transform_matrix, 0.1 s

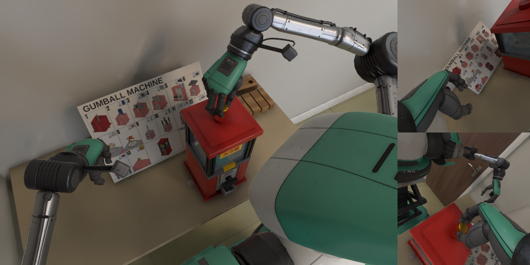R 411 -27 372, -1 2 -100, -31 95 2, 18, tips 16 31 124, 24 64 125, 7 65 125, -10 43 56, -22 42 51. L 430 299 315, 1 0 -100, -90 43 -1, 39, tips 14 -20 124, 24 -74 126, 7 -74 126, -10 -40 66, -21 -39 59. Base. Camera 58 255 925, 48 -29 -83, -50 -86 1
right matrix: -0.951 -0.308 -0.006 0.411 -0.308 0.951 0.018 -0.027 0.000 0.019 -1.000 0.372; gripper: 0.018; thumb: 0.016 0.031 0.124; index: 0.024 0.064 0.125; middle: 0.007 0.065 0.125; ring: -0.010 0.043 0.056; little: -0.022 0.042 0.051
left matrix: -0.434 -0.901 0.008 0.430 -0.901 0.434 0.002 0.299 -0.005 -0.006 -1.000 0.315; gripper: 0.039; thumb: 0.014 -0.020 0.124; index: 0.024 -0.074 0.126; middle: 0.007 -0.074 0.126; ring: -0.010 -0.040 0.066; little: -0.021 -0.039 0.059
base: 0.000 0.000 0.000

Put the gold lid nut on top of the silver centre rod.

right matrix: -0.951 -0.308 -0.018 0.411 -0.308 0.951 0.023 -0.027 0.010 0.027 -1.000 0.368; gripper: 0.004; thumb: 0.018 0.057 0.113; index: 0.022 0.049 0.120; middle: 0.006 0.051 0.119; ring: -0.010 0.042 0.056; little: -0.021 0.041 0.052
left matrix: -0.434 -0.901 0.008 0.430 -0.901 0.434 0.002 0.298 -0.005 -0.006 -1.000 0.315; gripper: 0.038
